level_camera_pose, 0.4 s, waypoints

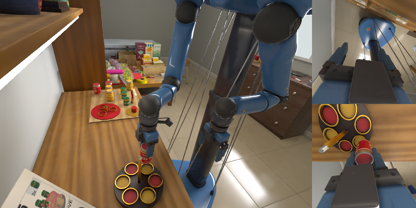R 0 516 461, 0 100 1, -49 -1 87, 49. L 278 514 477, 0 100 0, -45 0 89, 94. Base. Camera 645, 4 53 85, 100 -8 0
R500629365500600501451499587049 L569628369500600500455500589094 B500500500

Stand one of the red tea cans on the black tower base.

R511630349500600500451500587037
